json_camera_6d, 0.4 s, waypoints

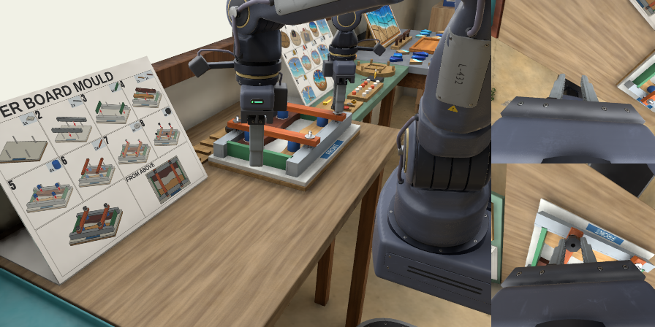R 238 -151 1201, 0 89 45, 0 45 -89, 29. L 17 -16 749, 0 89 45, 2 -45 89, 31. Base. Camera 515, 0 -89 -45
{"right": {"position": [0.238, -0.151, 1.201], "rotation": [1.000, -0.001, -0.001, -0.001, 0.450, -0.893], "gripper": 0.029}, "left": {"position": [0.017, -0.016, 0.749], "rotation": [-1.000, -0.012, 0.021, 0.024, -0.452, 0.892], "gripper": 0.031}, "base": [0.000, 0.000, 0.000]}

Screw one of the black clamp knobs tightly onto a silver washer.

{"right": {"position": [0.237, -0.151, 1.202], "rotation": [1.000, -0.004, 0.003, 0.004, 0.450, -0.893], "gripper": 0.044}, "left": {"position": [0.017, -0.016, 0.750], "rotation": [-1.000, -0.011, 0.021, 0.024, -0.452, 0.892], "gripper": 0.031}, "base": [0.000, 0.000, 0.000]}
